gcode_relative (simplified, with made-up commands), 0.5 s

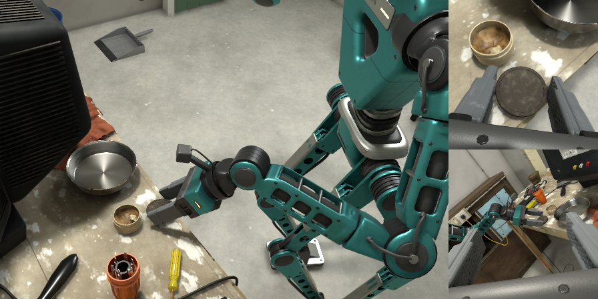R 497 -236 256, 13 99 -7, 91 -15 -39, 94. L 515 208 22, 72 -19 -66, -36 -92 -13, 58. Camera 524 760 721, -15 -70 -70, -99 14 8

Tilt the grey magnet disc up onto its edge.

T2 G91 G1 X8.9 Y-3.5 Z9.3 A22.0 B11.8 C-18.1 S52.0
